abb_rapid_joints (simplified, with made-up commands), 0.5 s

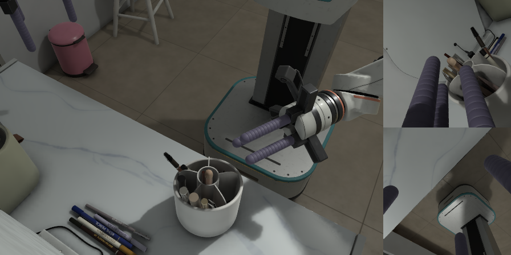R joints 154 14 -6 90 10 -75 15, 618 -380 229, 0 0 -100, 0 -100 0, 116. L joints 130 42 23 131 -57 68 96, 640 110 182, 86 -50 -2, -43 -72 -54, 30. Torso joints 614. Camera 952 207 642, -51 -34 -79, -53 85 -1
T_ROB_R: MoveAbsJ [154.4,14.0,-5.8,89.7,9.8,-74.7,14.5], v10, fine, tool0;
T_ROB_R: g_MoveTo 116.0;
T_ROB_L: MoveAbsJ [129.6,41.6,23.0,130.7,-57.3,68.2,96.0], v10, fine, tool0;
T_ROB_L: g_MoveTo 29.8;
Set_torso [613.6];

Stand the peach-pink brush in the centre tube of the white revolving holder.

T_ROB_R: MoveAbsJ [154.2,14.0,-5.7,89.5,9.8,-74.7,14.5], v10, fine, tool0;
T_ROB_L: MoveAbsJ [142.1,49.8,15.1,140.0,-56.9,63.4,94.8], v150, fine, tool0;
